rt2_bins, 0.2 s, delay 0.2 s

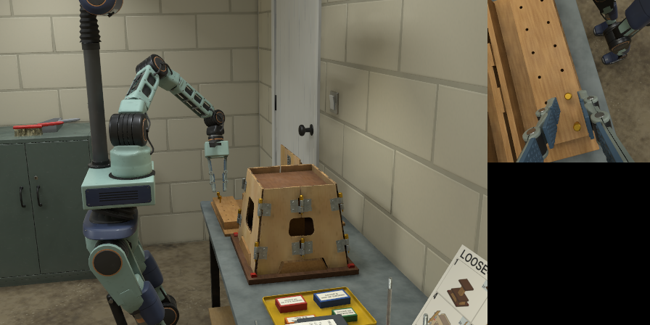R 354 353 107, 0 -34 -94, -100 0 0, 31. Base. Camera 121 -1736 742, 15 96 -25, 99 -16 -2

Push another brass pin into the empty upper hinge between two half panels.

0 128 127 119 128 128 128 198 128 128 128
